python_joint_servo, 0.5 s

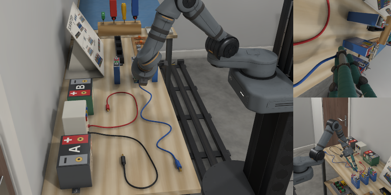R joints 13 -30 36 121 -75 64 -5, 536 -149 66, 5 -71 -71, 79 -40 46, 19. Torso joints 683. Base. Camera 666 1132 777, -11 -84 -53, -99 12 1
arm.servo_j([0.228, -0.529, 0.622, 2.106, -1.317, 1.112, -0.092])
arm.gripper.move(0.019)
torso.move(0.683)
base.move(0.000, 0.000, 0.000)

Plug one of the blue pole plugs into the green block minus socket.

arm.servo_j([0.252, -0.390, 0.518, 1.854, -0.994, 1.069, -0.320])
arm.gripper.move(0.000)
